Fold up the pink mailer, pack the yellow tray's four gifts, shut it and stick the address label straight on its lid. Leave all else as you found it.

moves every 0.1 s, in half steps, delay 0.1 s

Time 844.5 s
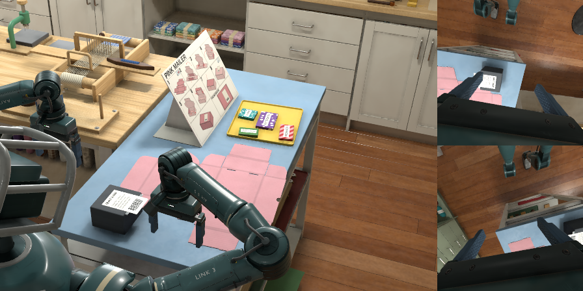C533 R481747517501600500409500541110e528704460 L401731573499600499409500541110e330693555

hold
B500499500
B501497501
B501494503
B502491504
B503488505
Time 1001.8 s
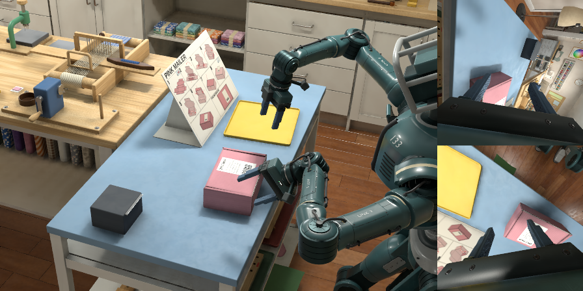C533 R548753665483598504540511409070e619703705 L527765583422559523443419516080e560729496

hold
hold
R500502500
hold
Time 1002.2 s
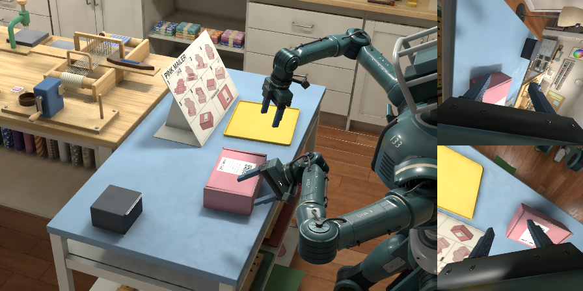C533 R549753666483598505540511409070e620703706 L527765583422559523443419516080e560729496

hold
hold
hold
hold
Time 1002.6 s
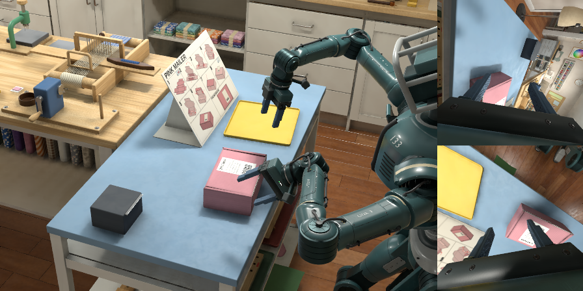C533 R549753666483598505540511409070e620703706 L527765583422559523443419516080e560729496

done
